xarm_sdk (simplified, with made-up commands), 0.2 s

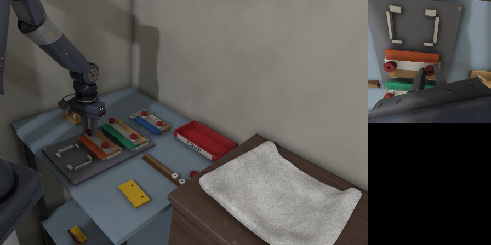R 393 -133 59, 0 0 -100, 20 98 0, 25. Camera -380 -543 652, 84 9 -53, 17 -98 10
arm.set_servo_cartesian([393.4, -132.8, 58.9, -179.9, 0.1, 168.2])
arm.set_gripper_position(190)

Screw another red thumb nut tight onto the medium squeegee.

arm.set_servo_cartesian([393.0, -133.5, 57.7, -179.9, 0.1, 168.2])
arm.set_gripper_position(268)
